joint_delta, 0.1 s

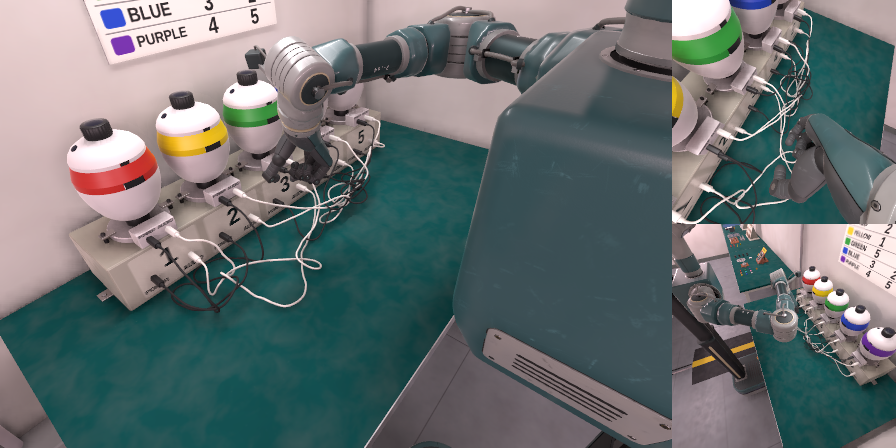R joints 84 40 -85 119 -113 101 -6, 501 -75 188, 33 42 -85, 4 -90 -43, 19, tips 17 23 107, 17 71 108, 7 43 74, -10 40 64, -21 39 58. Torso joints 703. Base. Camera 63 287 538, 51 -59 -62, -77 -64 -3

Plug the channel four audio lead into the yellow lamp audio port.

R553515486574562517561516t498489504i498511505m500500500r500500501l500500502 B500500500
